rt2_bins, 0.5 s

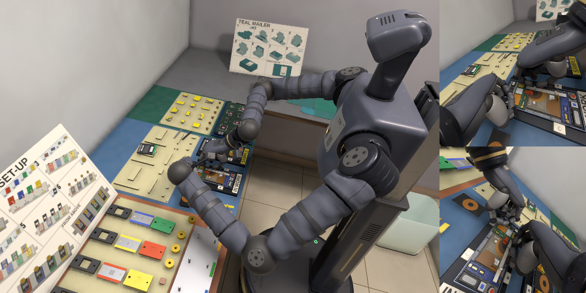R 481 33 19, 1 0 -100, 100 6 1, 1, tips 18 35 106, 18 59 108, 6 43 74, -10 40 66, -22 39 59. L 521 83 8, -33 -32 -89, -62 78 -5, 0, tips 16 -41 104, 19 -51 106, 7 -44 64, -10 -42 57, -22 -41 52. Base. Camera 330 800 790, 13 -75 -65, -96 -25 10

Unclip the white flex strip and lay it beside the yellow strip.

0 128 128 119 128 128 128 251 128 128 128 128 128 128 128 128 128 128 128 128 128 128 128 128 128 128 128 128 128 255 127 138 134 126 118 134 128 128 130 128 128 130 128 128 128 128 128 128
